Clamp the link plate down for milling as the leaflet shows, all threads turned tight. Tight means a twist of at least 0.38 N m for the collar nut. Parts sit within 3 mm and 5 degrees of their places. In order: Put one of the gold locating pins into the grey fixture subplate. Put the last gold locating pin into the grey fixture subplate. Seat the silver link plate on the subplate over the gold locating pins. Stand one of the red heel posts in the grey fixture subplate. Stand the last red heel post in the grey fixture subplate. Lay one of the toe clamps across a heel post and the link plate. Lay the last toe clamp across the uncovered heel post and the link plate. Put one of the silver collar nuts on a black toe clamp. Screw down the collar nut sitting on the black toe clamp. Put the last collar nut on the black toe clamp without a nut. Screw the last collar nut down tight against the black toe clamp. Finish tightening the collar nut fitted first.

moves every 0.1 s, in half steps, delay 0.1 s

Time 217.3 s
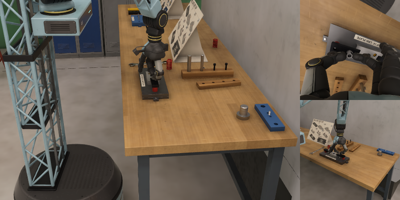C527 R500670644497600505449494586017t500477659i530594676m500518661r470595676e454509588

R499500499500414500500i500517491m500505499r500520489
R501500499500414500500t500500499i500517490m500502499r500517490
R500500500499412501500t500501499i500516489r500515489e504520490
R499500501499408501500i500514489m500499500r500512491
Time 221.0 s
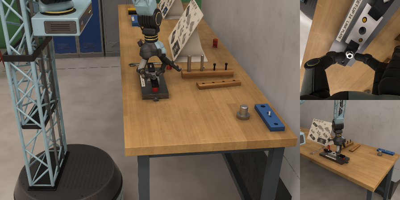C527 R500670644506600503583493555021t500476658i530625657m500521660r470622660e458500600

R500500500500508500500t500504500m500495500r500503497
R500500500500532500500t500504500m500495500
R500500500500554500500m500500499e504500504
R500500500500566500500t500503497i500498502m500493496r500502498
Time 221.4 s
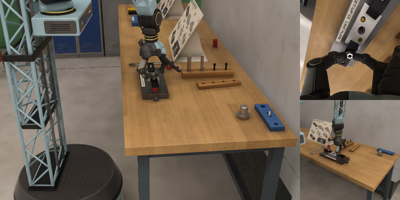C527 R500670644506600503590493542013t500481658i530625657m500516661r470621660e459499600

R499500499500572500500t500507495i500493505m500486492r500499501e500508492
R500500500500574500500t500510493i500493506m500479488r500495504e498514483
R499500499500574500500i500492506m500481489r500493505
R499500499500576500500t500512494i500492506m500479489r500492506e503510494
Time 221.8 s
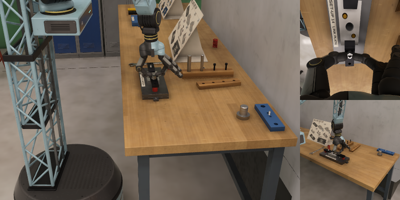C527 R500670643507600500599493492011t500481657i530619662m500516659r470617663e459501598

R499500501499578501500i500492506r500492506
R499502501500580500500t500511494i500492505r500492505e506508497
R499502501499582499500i500492505m500480488r500494504
R497502500499584499500t500510494i500492505m500481489r500498501e506510497
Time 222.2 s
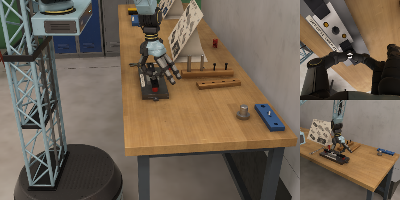C527 R500670643505600496579493439010t500482657i530609669m500515660r470607671e460502598

R497502500500586500500t500509495i500492505m500483491r500496502
R497502500500590500500i500492505r500497502
R497502500500594500500t500508495i500494503m500484491r500496502
R497502500500596500500r500496502e506506500
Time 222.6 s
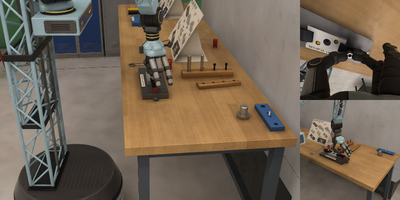C527 R500670643502600493528493404010t500482657i530600674m500515660r470604672e461503599

R497502500500596500500r500498501
R497502500500598500500i500498500r500497501
R497502500500600500500e504502504
R497502500500602500500i500497501
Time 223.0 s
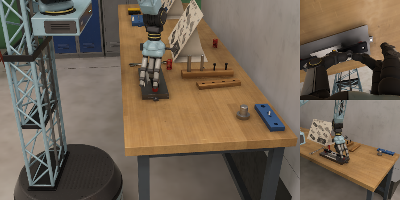C527 R500670643497600494459493409010t500482657i530596676m500515660r470600674e462503599

R497502500499602501500r500497501
R499502501499602501500r500496502
R499502501500602500500e504494510
R499502501500602500500
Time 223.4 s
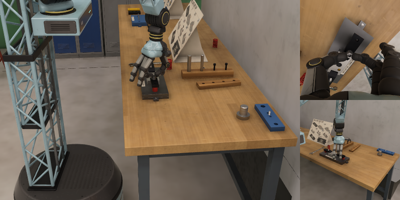C527 R500670643493600497408493460010t500481657i530594676m500514660r470596676e463502601

R499502501500602500500
R499502501500602500500
R499502501500602500500
R499502501500602500500
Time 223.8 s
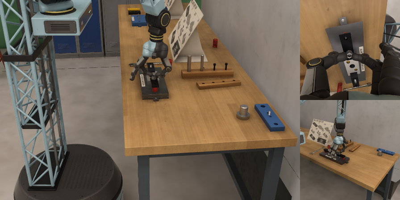C527 R500670644494600502406493532010t500481657i530594676m500514660r470595677e463499605

R499502501499602501500e510480534
R499502501499602501500
R500502500500602500500
R499502499500604500500
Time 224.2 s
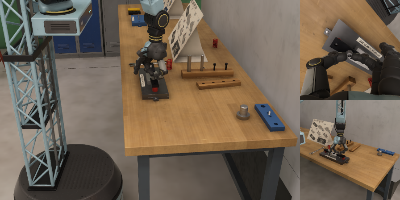C527 R500670644496600506452493587010t500481657i530594676m500514660r470595677e466494614

R499502499500586500500t500505498m500492496
R499502499500544500500t500501500m500499500
R497502500500492500500t500499500m500501500
R497502500500438500500
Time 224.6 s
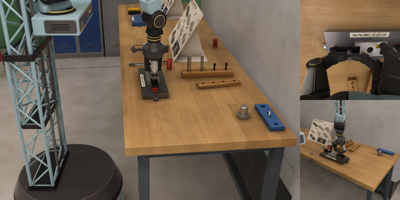C527 R500670644500600507497493600010t500481657i530594676m500514660r470595677e468492619

R499502501500406500500t500498500m500501500
R500502500500396500500t500498500m500501500
R500502500500394500500t500495500m500504500
R500502500500396500500t500494500i500514493m500507500r500515492
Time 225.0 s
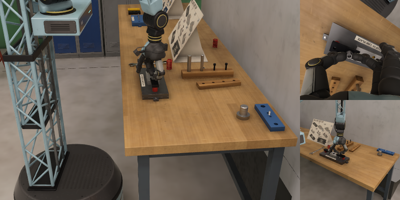C527 R499670644495600505438493578015t500478657i530594676m500516660r470595677e464497609

R501500501500398500500i500520489r500522487
R501500501500398500500t500498500i500522486m500504500r500522486
R501500499501398501500t500501500i500516489m500501500r500515490
R501500499501400501500i500512491r500510492
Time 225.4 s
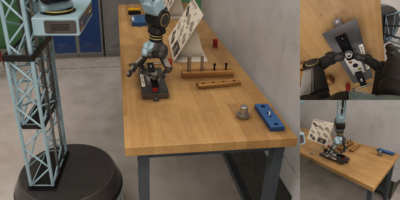C527 R500670644493600500401493515026t500473657i530614665m500522660r470616664e463501602

R500500500501400499500i500508494r500506494
R500500500501400499500t500501500i500505496r500503497
R499500501500400500500r500505496
R500500500500400500500r500505496e497510489
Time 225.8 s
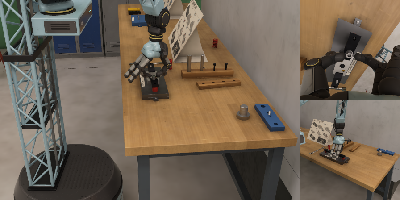C527 R500670643494600496417493445024t500475657i530624657m500522660r470620661e462504599

R500500500500398500500r500505496
R500500500500400500500
R500500500500402500500
R500500500500404500500e492500494
